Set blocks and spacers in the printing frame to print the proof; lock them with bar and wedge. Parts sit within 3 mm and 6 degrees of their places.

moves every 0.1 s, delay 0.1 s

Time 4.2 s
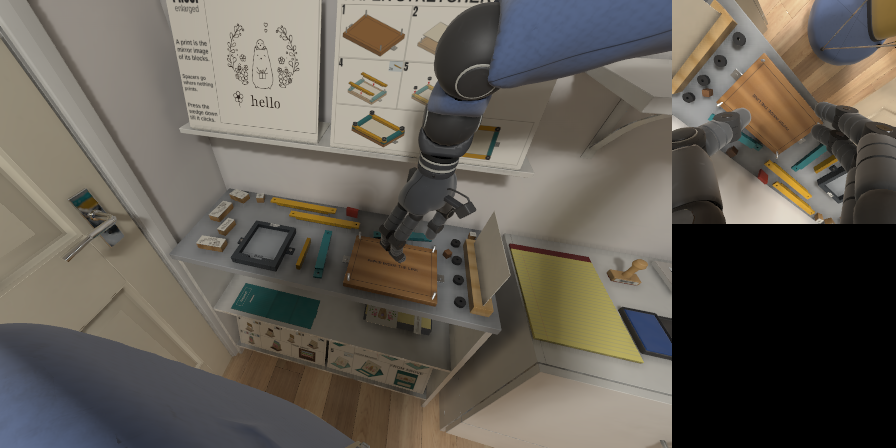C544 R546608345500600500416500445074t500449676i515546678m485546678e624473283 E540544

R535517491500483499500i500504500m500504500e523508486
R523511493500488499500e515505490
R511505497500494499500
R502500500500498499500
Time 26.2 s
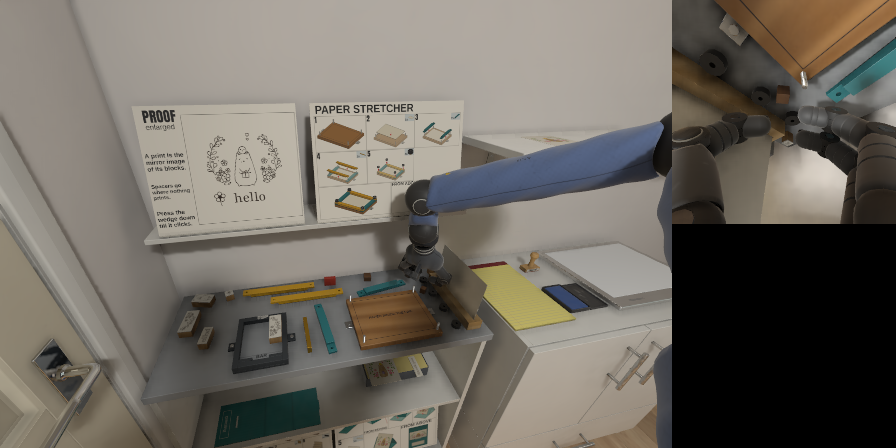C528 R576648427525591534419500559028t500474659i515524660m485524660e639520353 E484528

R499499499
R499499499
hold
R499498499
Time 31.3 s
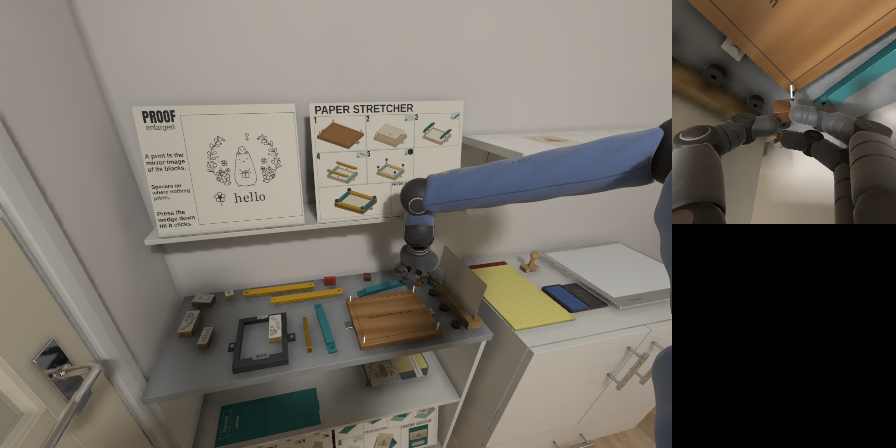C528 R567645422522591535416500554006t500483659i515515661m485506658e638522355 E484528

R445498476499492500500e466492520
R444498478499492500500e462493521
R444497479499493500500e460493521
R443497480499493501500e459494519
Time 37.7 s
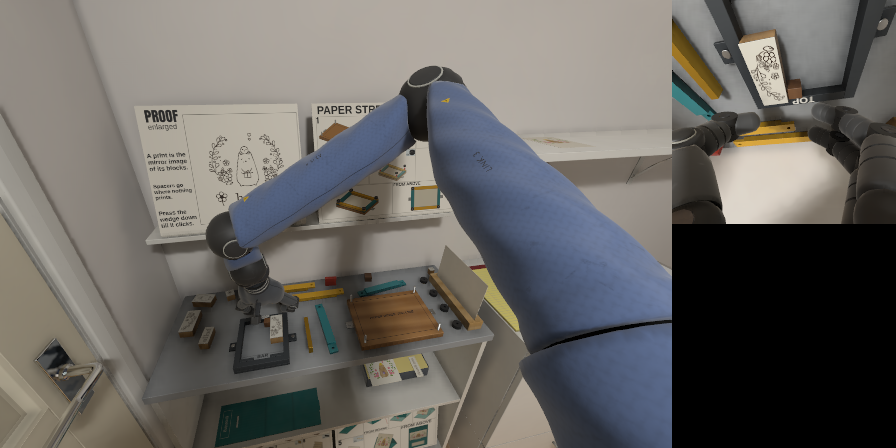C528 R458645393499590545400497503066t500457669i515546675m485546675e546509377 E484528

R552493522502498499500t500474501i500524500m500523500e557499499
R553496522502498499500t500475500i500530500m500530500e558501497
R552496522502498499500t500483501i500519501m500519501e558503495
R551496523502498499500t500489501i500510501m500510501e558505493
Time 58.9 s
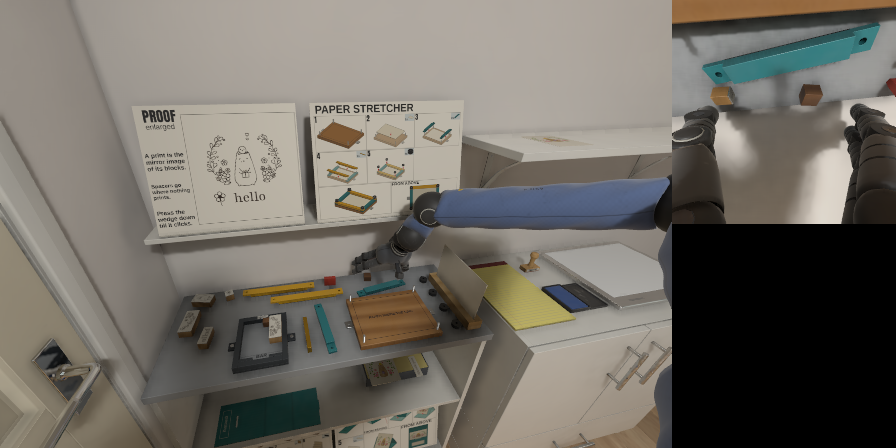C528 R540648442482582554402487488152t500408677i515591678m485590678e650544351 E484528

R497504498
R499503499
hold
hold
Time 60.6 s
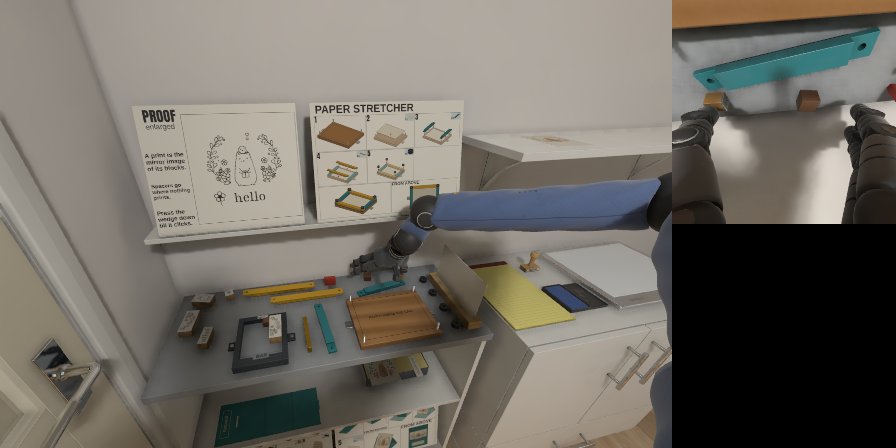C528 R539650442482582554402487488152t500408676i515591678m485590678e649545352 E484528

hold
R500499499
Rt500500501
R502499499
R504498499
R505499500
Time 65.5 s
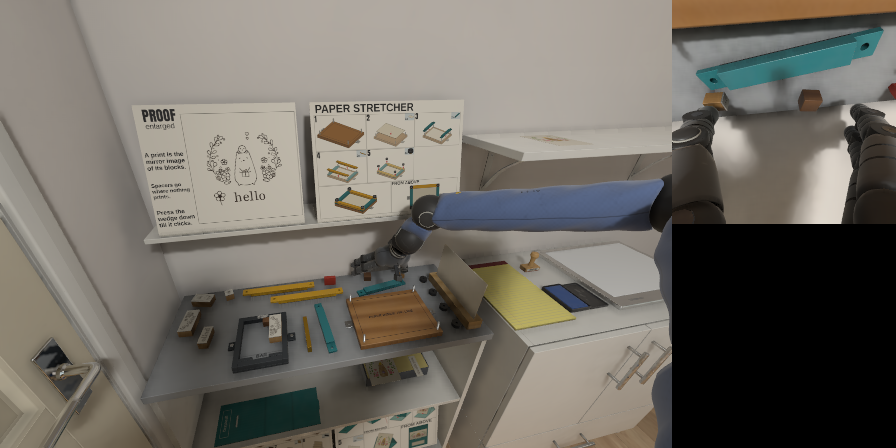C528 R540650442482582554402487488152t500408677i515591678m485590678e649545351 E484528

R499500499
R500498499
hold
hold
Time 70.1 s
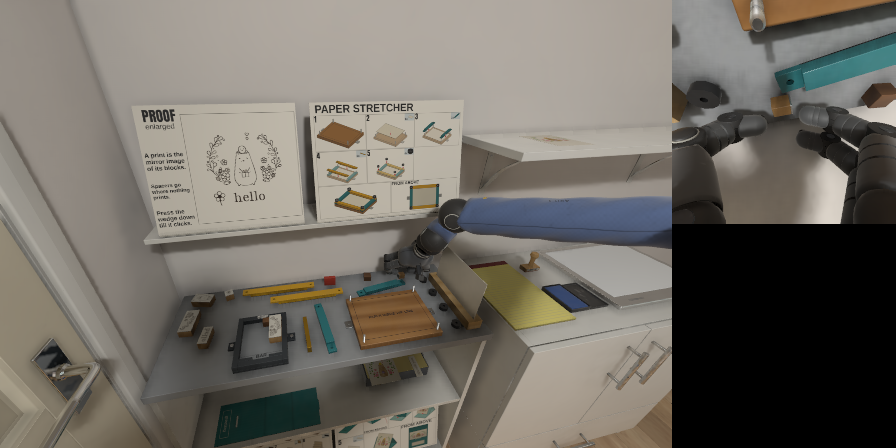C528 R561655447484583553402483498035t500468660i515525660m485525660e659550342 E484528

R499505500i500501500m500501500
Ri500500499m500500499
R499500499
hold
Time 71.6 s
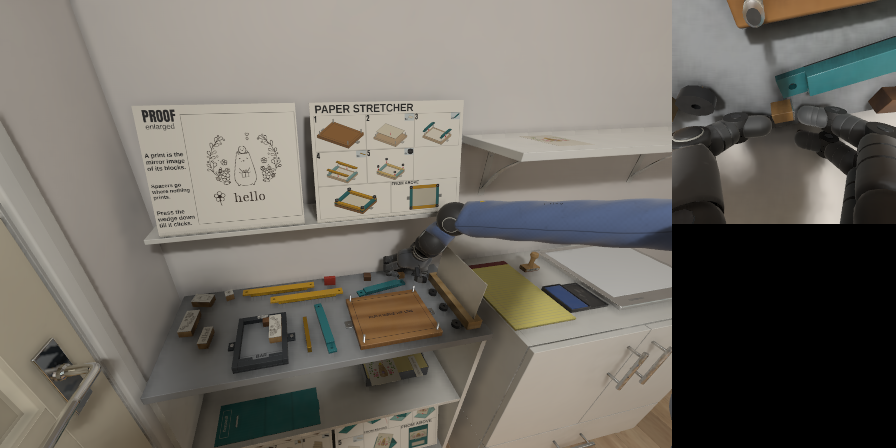C528 R561658449484584553402483498024t500476658i515523660m485522660e658551344 E484528

Rt500503500i500496500m500495500
Rt500503500i500496500
Rt500499500i500501500m500495500
Rt500498500i500501500m500495500
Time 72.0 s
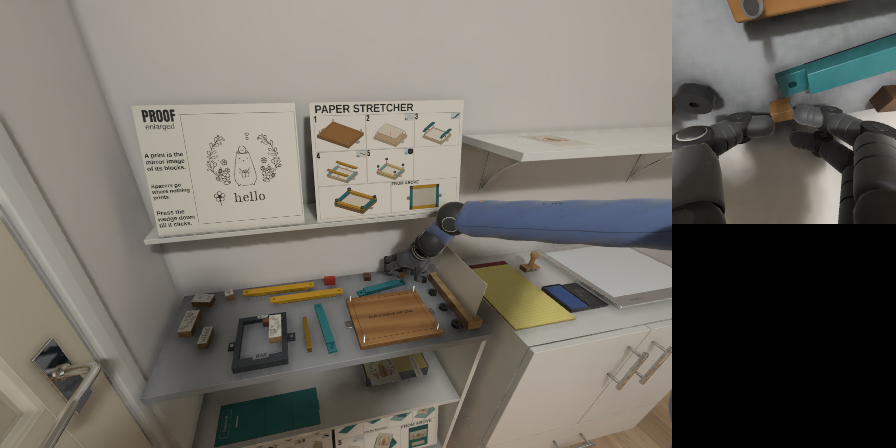C528 R560658449484584553402483498017t500479659i515519660m485517660e658551344 E484528

hold
Rm500495500
Rm500495500
hold
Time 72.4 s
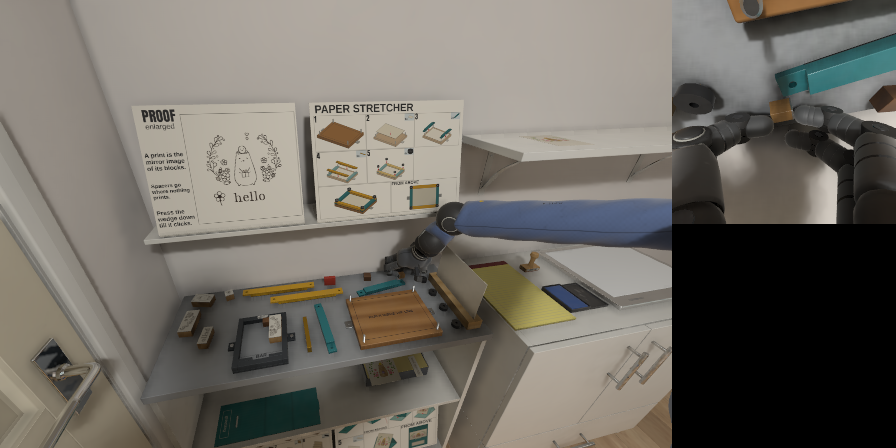C528 R560658449484584553402483498016t500477659i515520660m485512660e658551344 E484528

Rt500503499i500499500m500500499
Rt500506498i500497499m500500499
Rt500506500i500495500m500498500
Rt500501500i500499500m500500501
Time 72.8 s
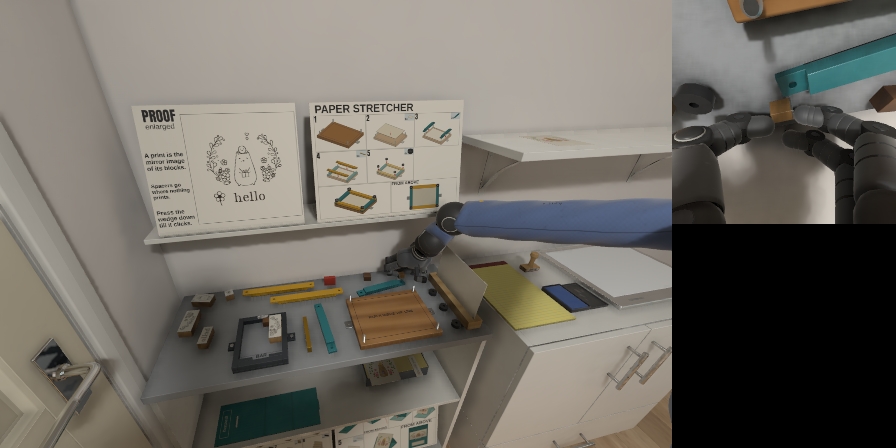C528 R560658449484584553402483498013t500479658i515520660m485509659e658551344 E484528

Rt500502499i500497499m500499500
Rt500504497i500496497m500498498
Ri500495497m500497498
Rt500506498i500494498m500496499
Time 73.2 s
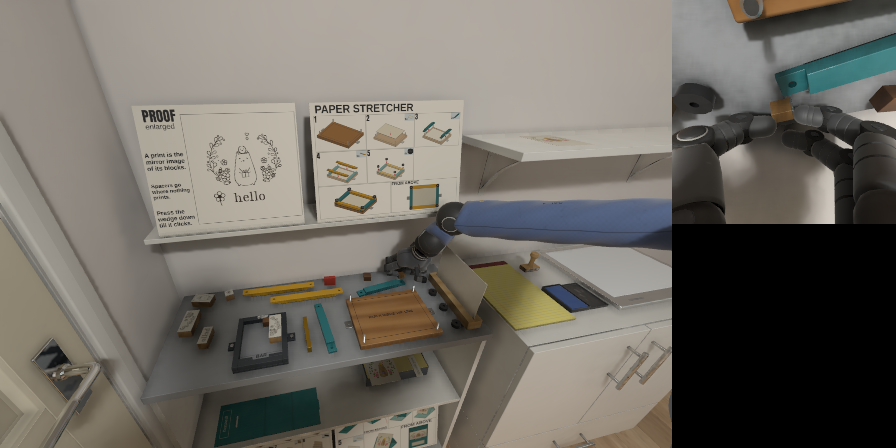C528 R560658449484584553402483498010t500480658i515519660m485507659e658551344 E484528

hold
hold
R499496499e499498501
R499492498i500493498e499496501
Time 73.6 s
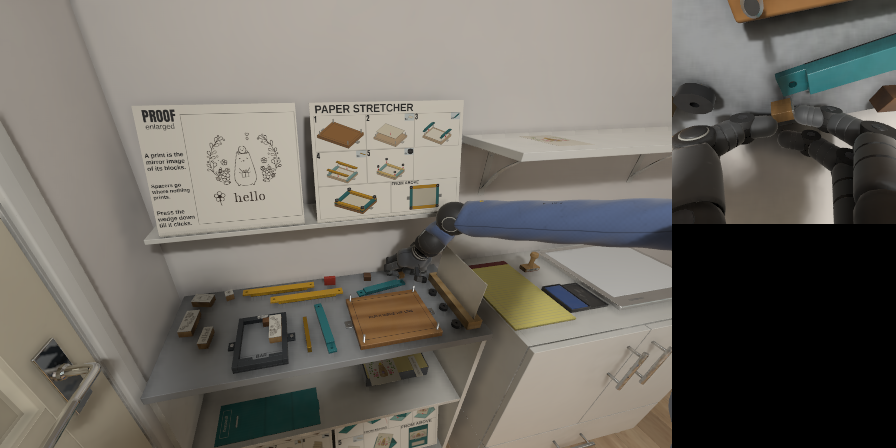C528 R560658449484584553402483498008t500481659i515519660m485504658e658551344 E484528

R500488497
R501486494t500506497m500499500
R502481489
R502476482
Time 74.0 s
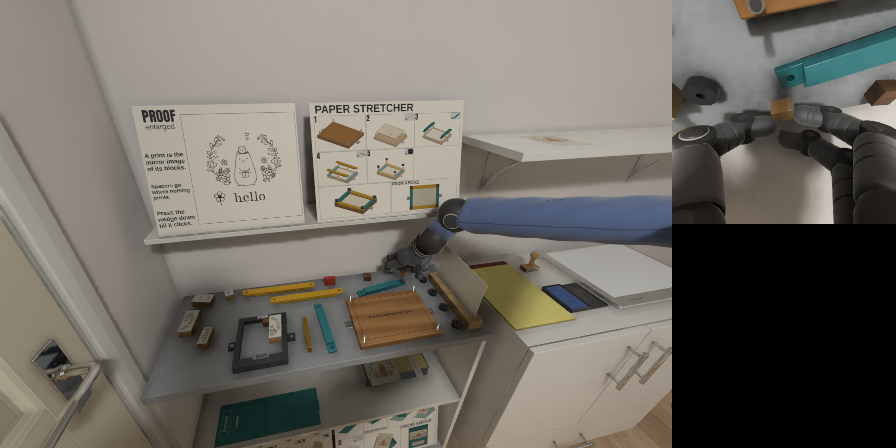C528 R561655448484583553402483498007t500482659i515519660m485503658e659549342 E484528

R496475468500501500500
R489478454499503499500e508492489
R482484447499504499500e502491496
R477489445499505499500e496491503
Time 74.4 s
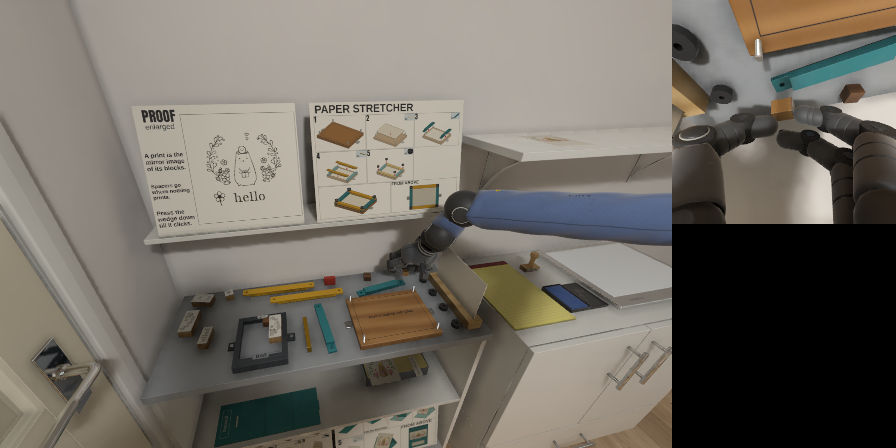C528 R560645436485583553402483499007t500482659i515519661m485503658e663546337 E484528

R475492444499505499500
R475494443499505498500
R475495444499505498500
R476497447499505499500e475485523
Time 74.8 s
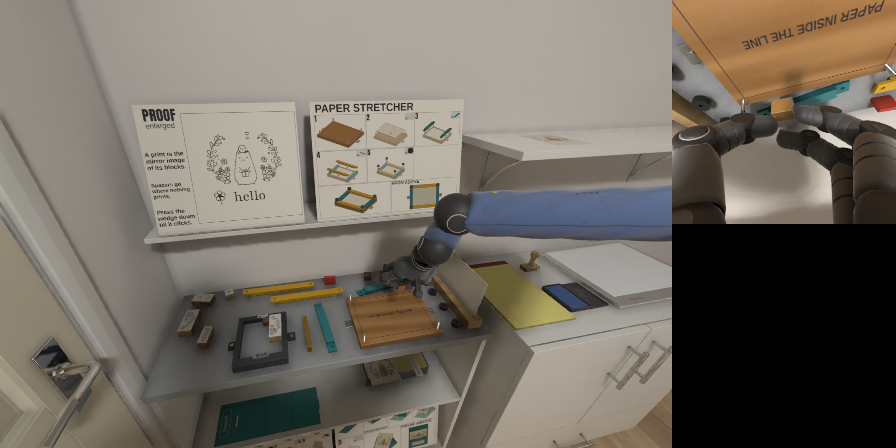C528 R551641412490584554402484507007t500482659i515519661m485503658e661542340 E484528

R480504456499505499500
R485510468
R491514482498502499500
R496512493
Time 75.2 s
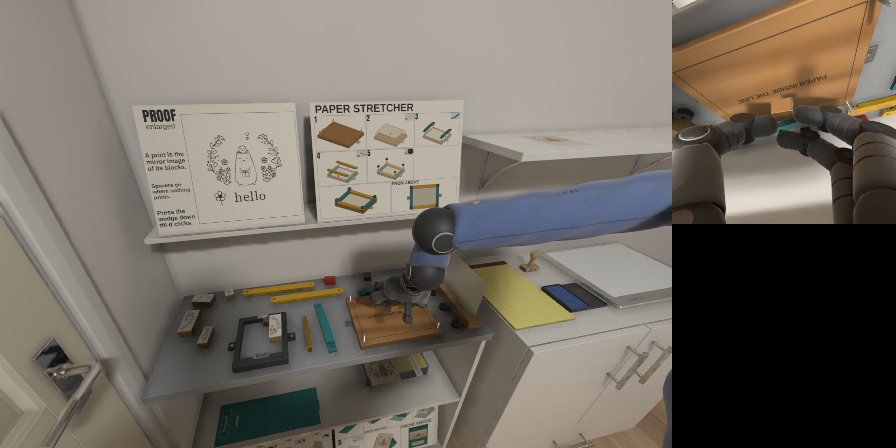C528 R543643394494584554402485513007t500482659i515519661m485503658e651538349 E484528

R499507498
hold
hold
hold
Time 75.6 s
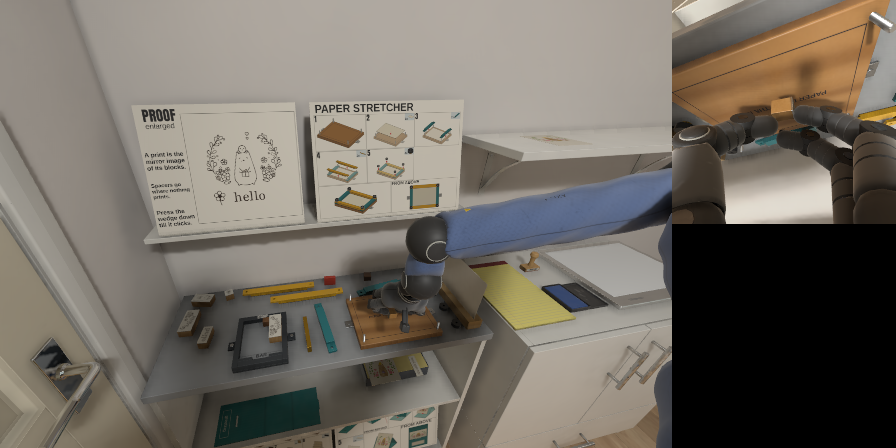C528 R542646392495584553402485514007t500482659i515519661m485503658e648539352 E484528

hold
R499500499501500499500
R499502499502501498500
R498504499502502497500
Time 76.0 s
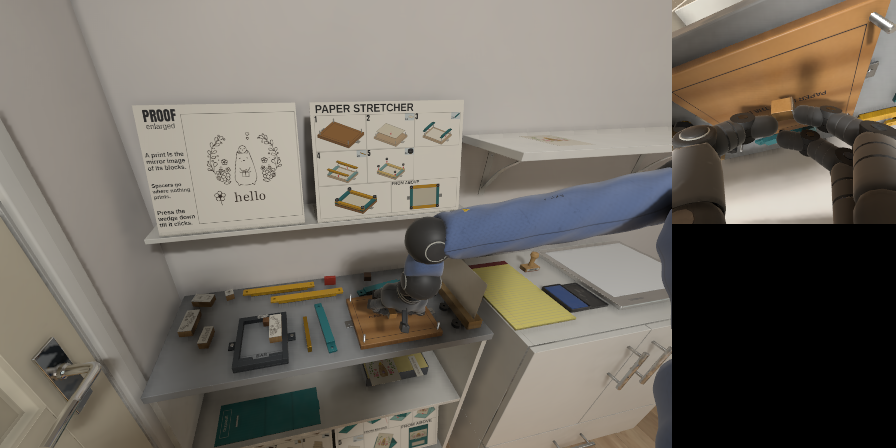C528 R542647392496584554402486514007t500482659i515519661m485503658e647539352 E484528

R498504499502503497500
R499505498501502497500e486495510
R500505498501502497500e486492509
R499504499502502497500e485491510
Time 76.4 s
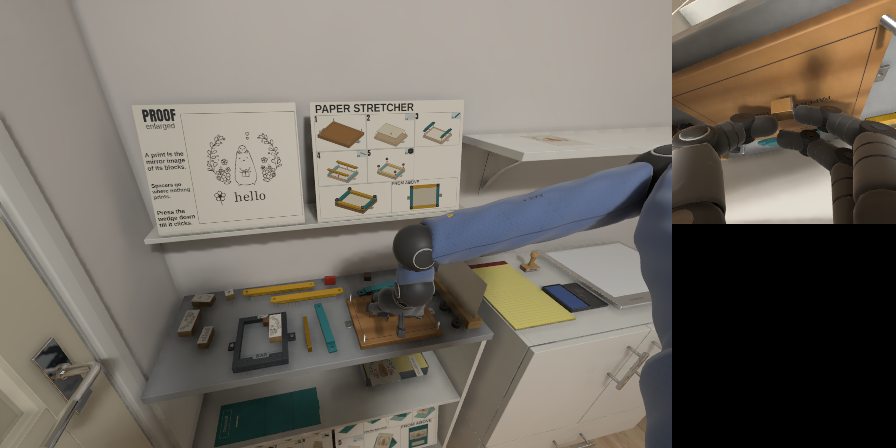C528 R543649392501583556402490517007t500482659i515519661m485503658e641537357 E484528

R499504498501502497500e486491509
R499504498501501498500e487494507
R499504499501501498500
R500504499
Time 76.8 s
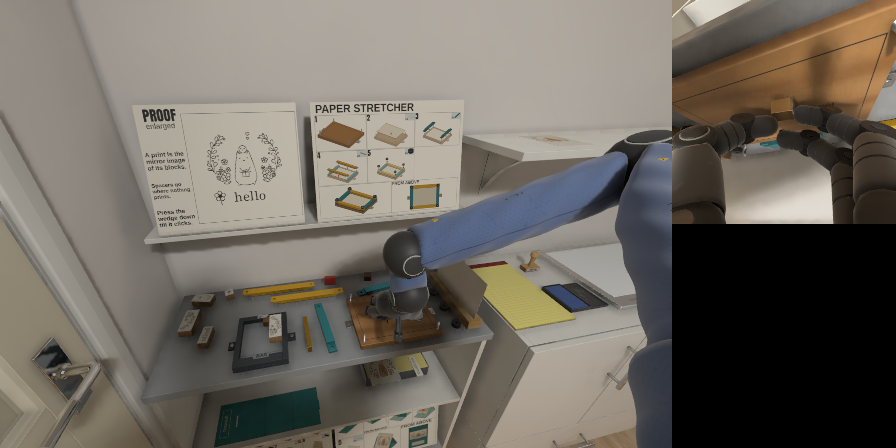C528 R543652392505582557402493518007t500482659i515519661m485503658e633533362 E484528

R500504498
R499503498
R499498499
hold
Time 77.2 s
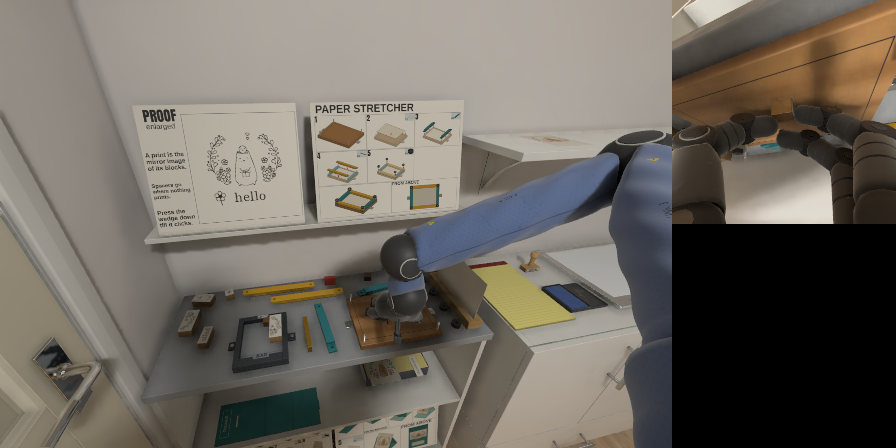C528 R543653393506582557402493519007t500482659i515520661m485503658e631533363 E484528

hold
hold
hold
hold
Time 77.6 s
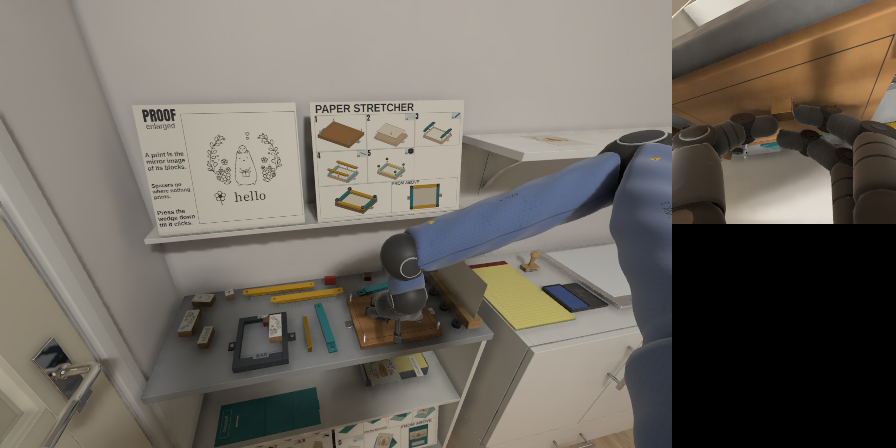C528 R543653393505582557402493519007t500482659i515520661m485503658e631533363 E484528

R499499498t500503498i500495498
Rt500501500i500499500
Rt500499500i500501500m500502500
Rt500497500i500503500m500503500
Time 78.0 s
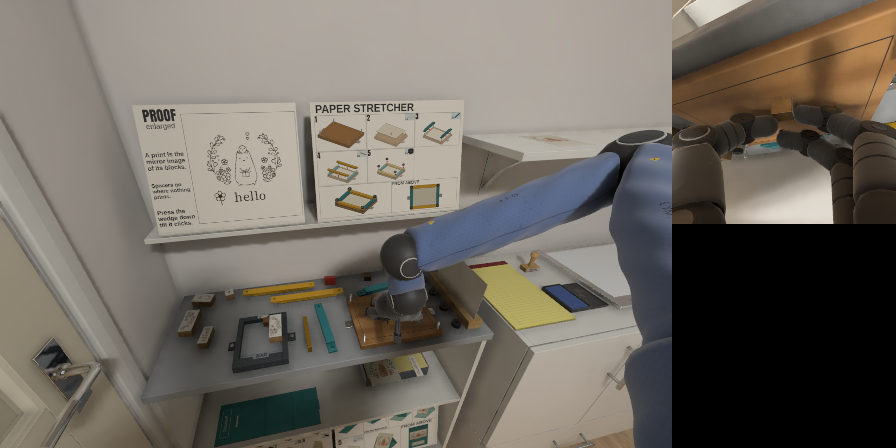C528 R543653392505582557402493519007t500482659i515520661m485503658e631533363 E484528

Rt500495500i500504500m500505500
Rt500492500i500507500m500511501
Rm500517502
Rt500497499i500502499
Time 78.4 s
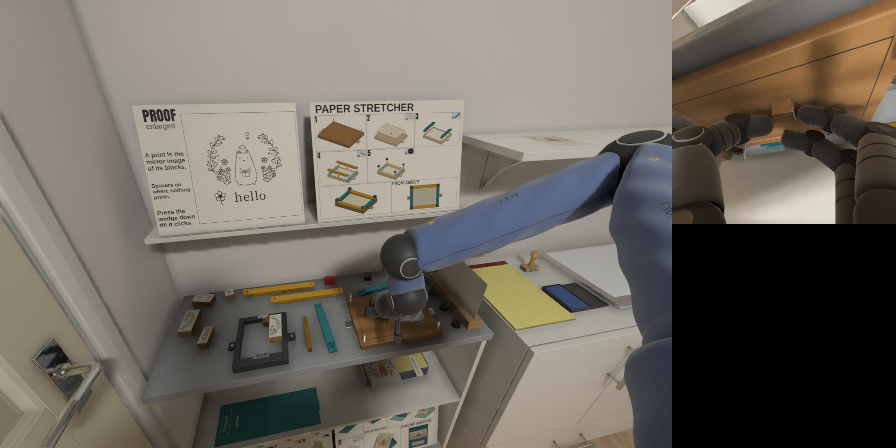C528 R543653392505582557402493519020t500475659i515525661m485511658e631533363 E484528

Ri500497499m500510501
Rt500501500
hold
hold
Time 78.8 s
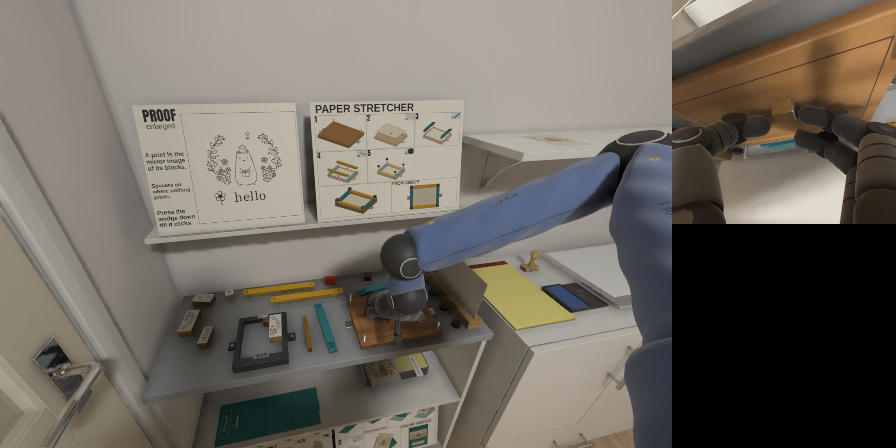C528 R543653392505582557402493519027t500474659i515524660m485523660e631533363 E484528

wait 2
R499491498i500501500m500501500
R499484498499499499500
R498484498496493495500
R497488499492486490500
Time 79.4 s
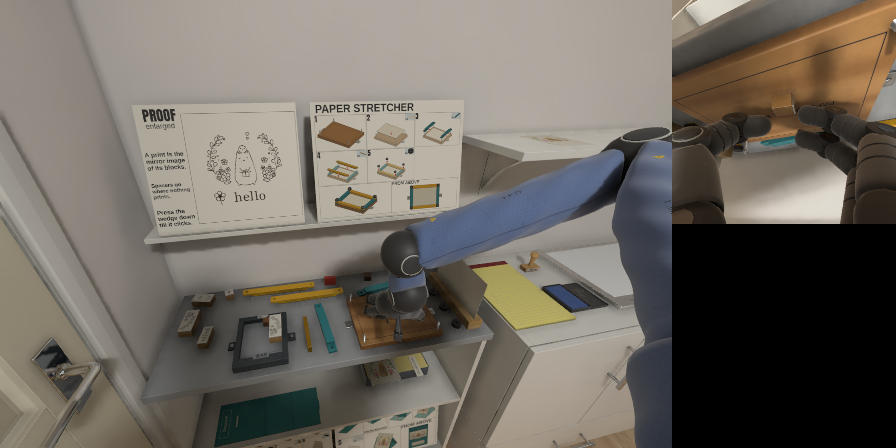C528 R543650392505582557402494518027t500475659i515524660m485524660e632531362 E484528

R497493499489480487500e507494493
R496495498487477486500e504494495
R496495498486475486500e504495496
R496496498485474487500e502496497
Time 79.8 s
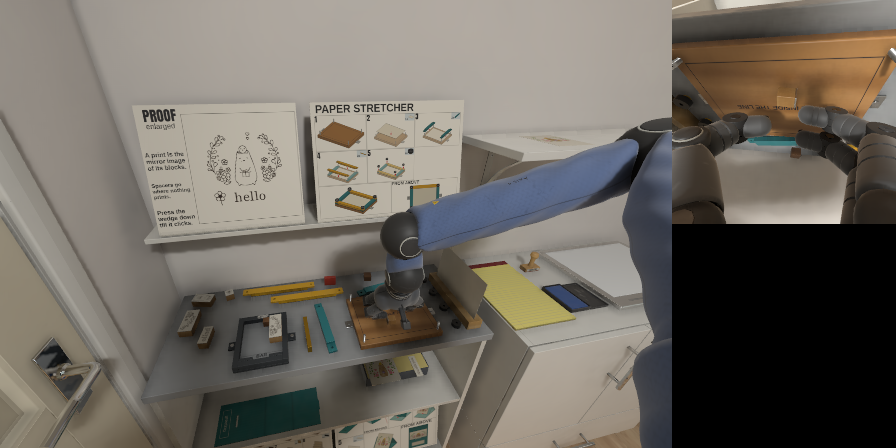C528 R542647392506589546401512491027t500475659i515525660m485524660e633527360 E484528

R496497498485474488500e501497499
R496498498485473490500e498498500
R496498498485472491500e498498501
R496498498485472492500e497497502
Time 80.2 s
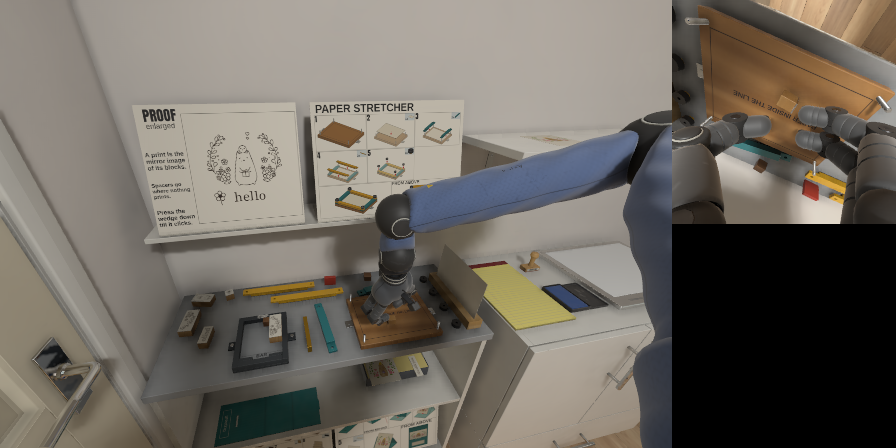C528 R540647391508596528417522450027t500475659i515525660m485524660e632525360 E484528

R496498498485473494500
R496498499486474495500
R497498498488477496500e491490503
R498498498491482498500e488482501
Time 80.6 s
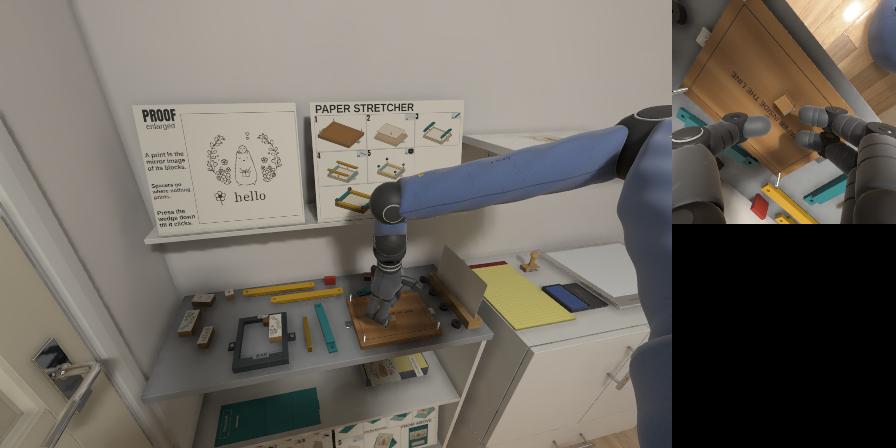C528 R539646390509599511446514417027t500475659i515525660m485524660e629523362 E484528

R498497499493488499500
R499498499495492499500
R499499499
R499499499500499500500
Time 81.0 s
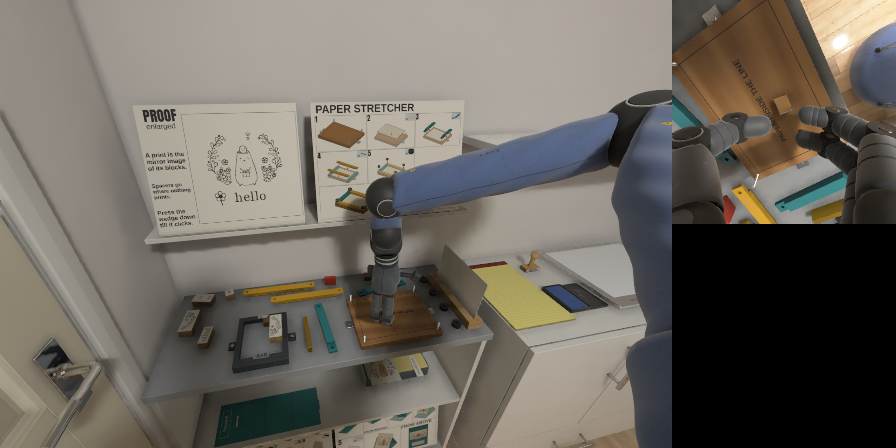C528 R539646389510599501465505406027t500475659i515525660m485524660e625518363 E484528

hold
hold
R500503498t500502500i500499500m500499500
R501509499500499500500t500503499i500497499m500498499
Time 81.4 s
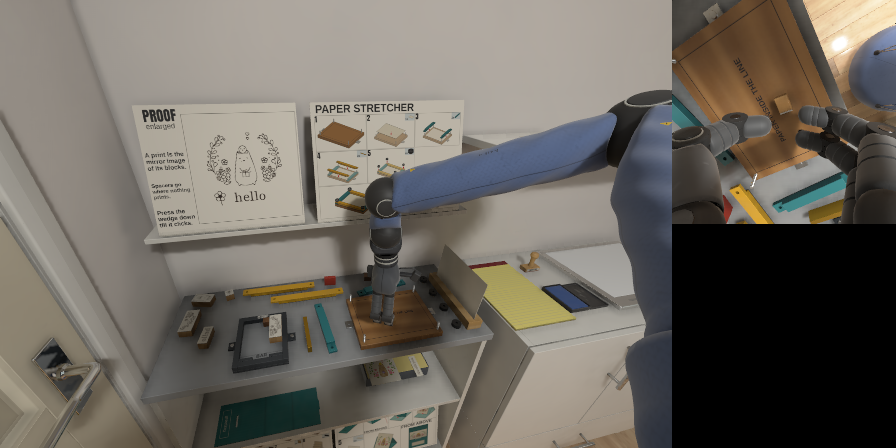C528 R538646389510599501466505406027t500475659i515525660m485524660e625518362 E484528

R501514499t500501500i500499500m500499500
R501515499i500499500m500499500
R500512499e498507503
R500509499
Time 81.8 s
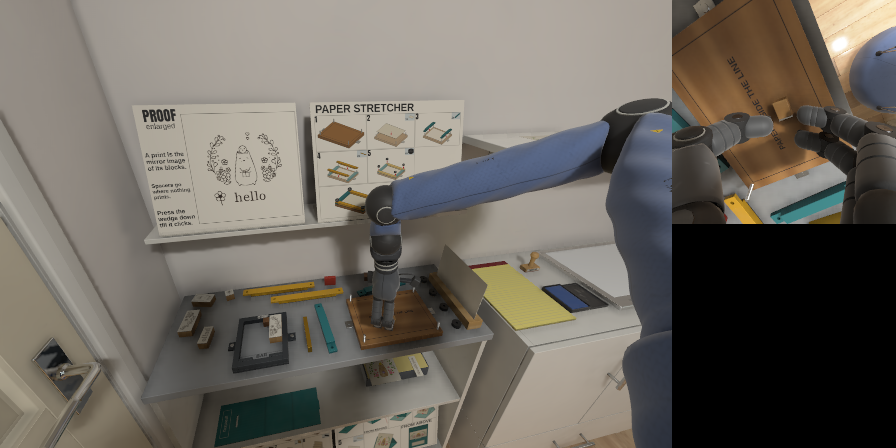C528 R539652389510599501467504406024t500476658i515523660m485523660e625522364 E484528

R500506499
R500504499
hold
hold
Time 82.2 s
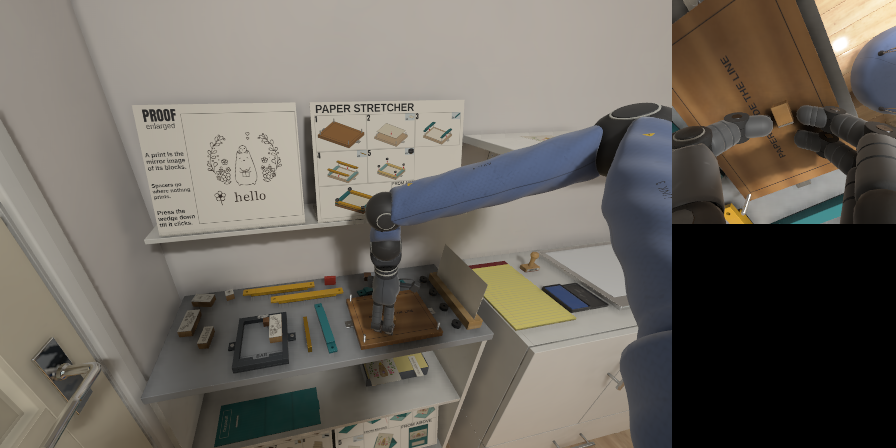C528 R539656389510599501467504406024t500476659i515523660m485523660e624523364 E484528

hold
R499498498t500504500i500495500m500495500
hold
Rt500504500i500495500m500495500
Rt500503500i500495500m500495500
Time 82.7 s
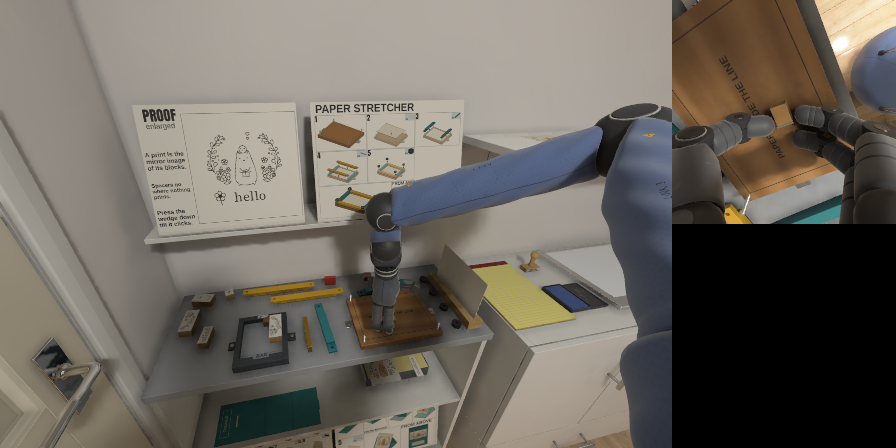C528 R539656389510599501467505406018t500479659i515520660m485519660e624523364 E484528

Rt500503500i500495500m500495500
Rt500503500i500495500m500495500
Rt500498500i500501500m500495500
R499499499i500501499m500495500
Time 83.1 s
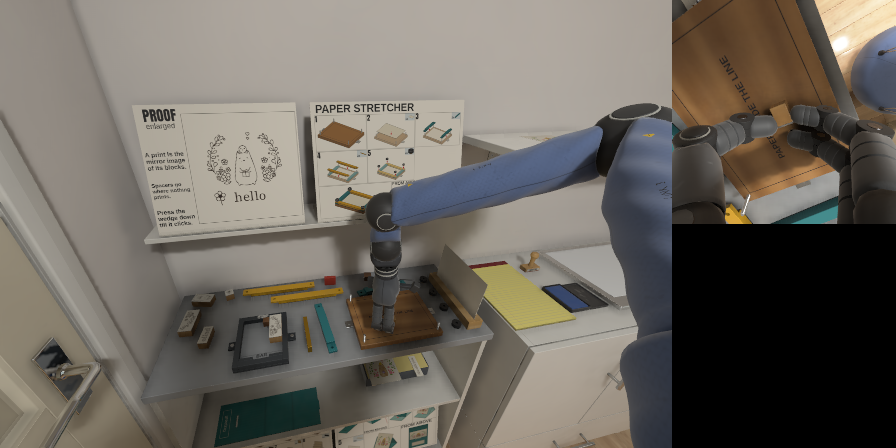C528 R539656389510599501467504406011t500482659i515516661m485514660e624523364 E484528

Rm500495500
Rt500501499i500499499m500499500
Rt500504498i500497499m500500499
Rt500506498i500496499m500499499
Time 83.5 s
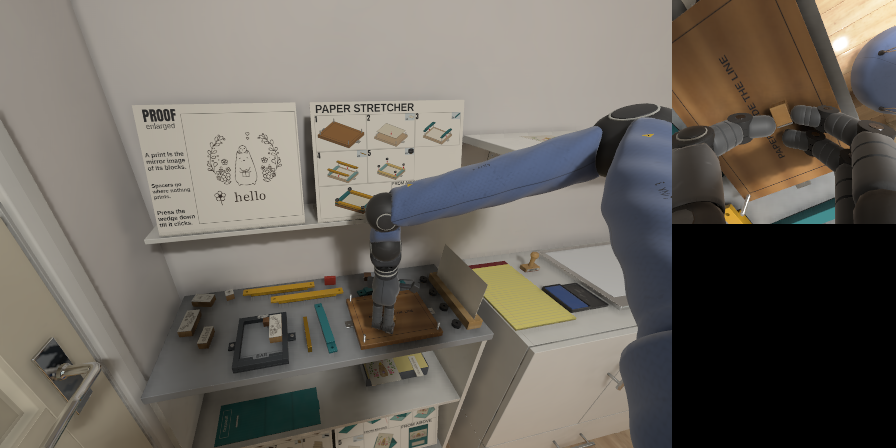C528 R539656389510599501467504406011t500480659i515516660m485509660e624523364 E484528

Rt500501500i500500501m500499500
Rt500502500i500498500m500498500
Rt500504498i500496498m500497499
Rt500505497
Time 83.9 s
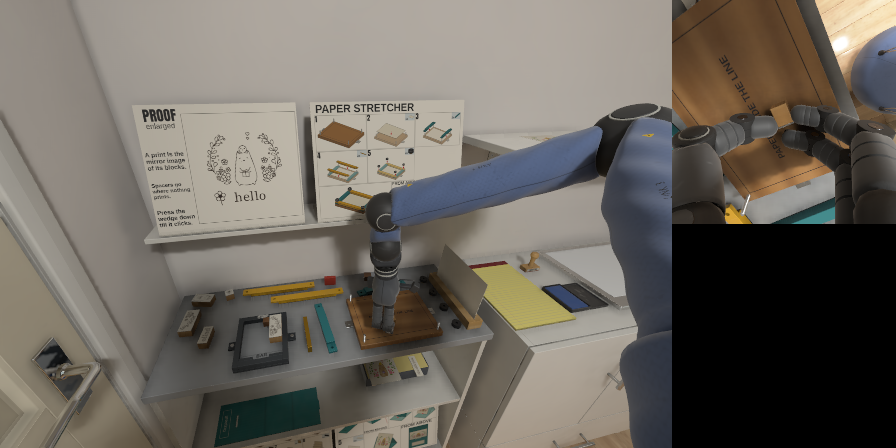C528 R539656389510599501467504406008t500482658i515516660m485508659e624523365 E484528

hold
Rt500506498i500494497m500497499
Rt500505498
Ri500493497
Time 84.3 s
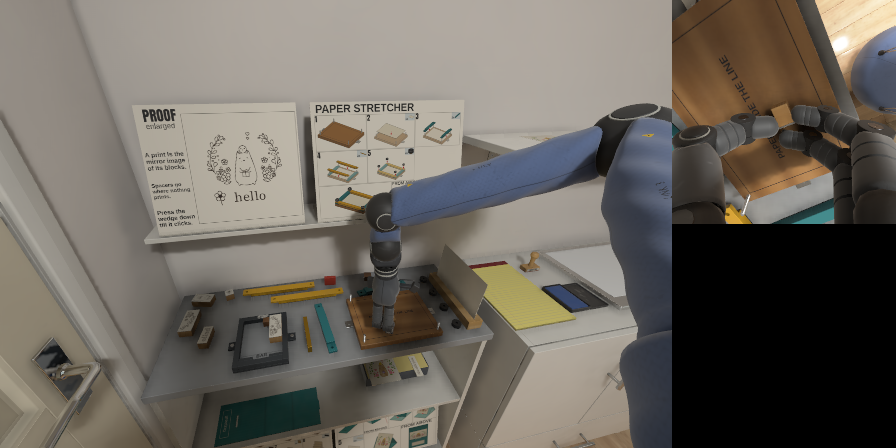C528 R539656389510599501467504406005t500483658i515517660m485505658e624523364 E484528

Rt500505498
hold
hold
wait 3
R499496498
